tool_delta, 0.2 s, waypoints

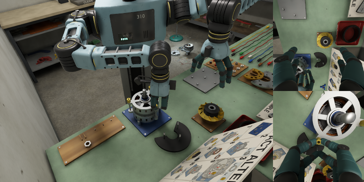R 49 490 476, 0 100 0, 25 0 97, 6, tips 18 -10 130, 19 12 130, -19 5 128, -19 -4 128. L 233 392 524, 0 100 0, 59 0 -81, 108, tips 19 62 132, 19 -62 131, -19 -62 131, -19 63 131. Base. Camera 611, -6 65 76, 100 9 0

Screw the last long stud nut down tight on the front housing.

R503489500500500574494t500529481i500458466m500465470r500535470 L500500500500500500501t500500500i500500500m500499501r500500500 B500500500
